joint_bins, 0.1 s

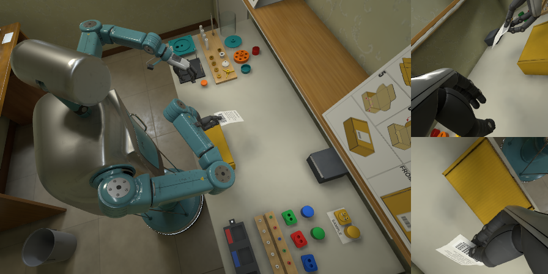R joints 67 12 -81 119 30 -109 -90, 448 -20 200, 95 0 -31, -31 0 -95, 0, tips 15 40 124, 21 49 125, 4 52 124. L joints 52 82 -57 129 73 -41 9, 420 261 200, 10 -9 -99, -76 64 -14, 31, tips 15 -24 124, 21 -69 126, 4 -70 125. Torso joints 342. Base. Camera 284 -482 993, 9 46 -88, 90 -42 -13

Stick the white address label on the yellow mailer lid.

128 128 128 126 128 129 127 0 128 128 128 128 128 128 128 128 128 128 127 128 126 129 128 127 82 128 128 128 128 128 128 128 128 128 128 113 128 122
